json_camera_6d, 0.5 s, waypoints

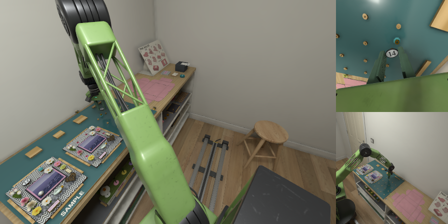R -450 -16 990, 4 81 59, -100 7 -2, 31. Base. Camera 671, 0 -78 -63
{"arm": {"position": [-0.450, -0.016, 0.990], "rotation": [0.057, 0.588, -0.807, -0.997, 0.068, -0.021], "gripper": 0.031}, "base": [0.000, 0.000, 0.000]}

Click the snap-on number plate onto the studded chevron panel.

{"arm": {"position": [-0.470, 0.041, 0.920], "rotation": [-0.635, 0.471, -0.612, -0.773, -0.403, 0.490], "gripper": 0.025}, "base": [0.000, 0.000, 0.000]}
